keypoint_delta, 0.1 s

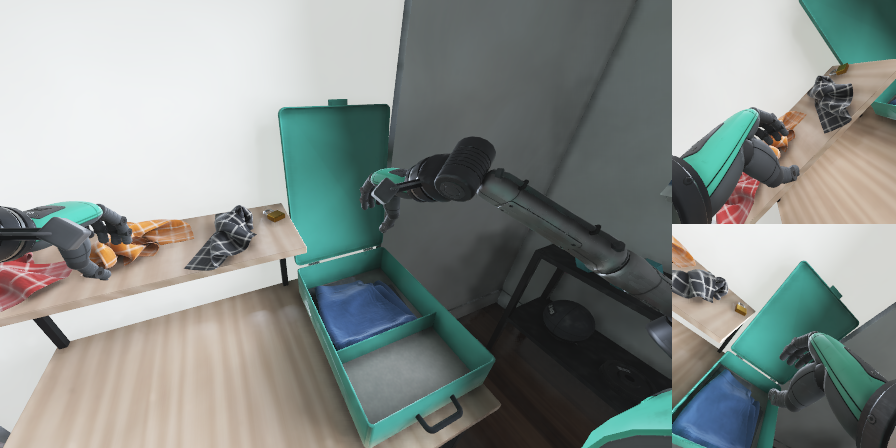R 84 248 457, -11 93 34, -42 -35 84, 49, tips 15 15 124, 21 79 125, 4 79 125, -13 79 122, -28 82 110. L -355 256 328, -8 94 34, 9 35 -93, 49, tips 15 -15 124, 21 -79 125, 4 -79 125, -13 -79 122, -28 -81 109. Base. Head -17 30. Camera 688, 1 51 86, 100 -1 0

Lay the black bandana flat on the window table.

R509509516501502491498501500t500500500i500500500m500500500r500500500l500500500 L510503515499501492499500501t500500500i500500500m500500500r500500500l500500500 B482510515 E500501
